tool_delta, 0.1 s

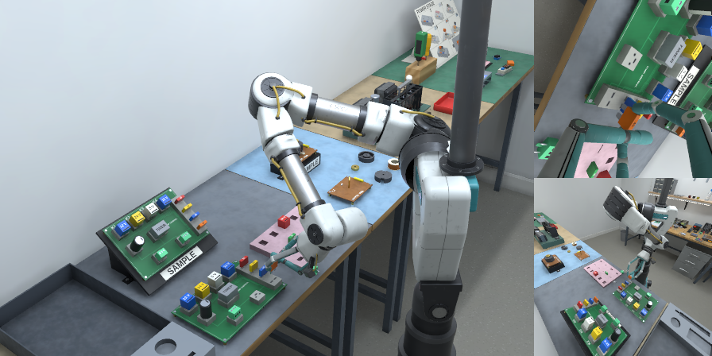R 7 1039 1270, -55 74 40, -59 -68 44, 38, tips 0 34 175, 18 10 201, -19 10 200. Base. Camera 1118, -1 52 86, 100 2 0

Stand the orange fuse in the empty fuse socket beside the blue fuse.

R500490511500500500485t500500500i488499497m512498498 B500500500
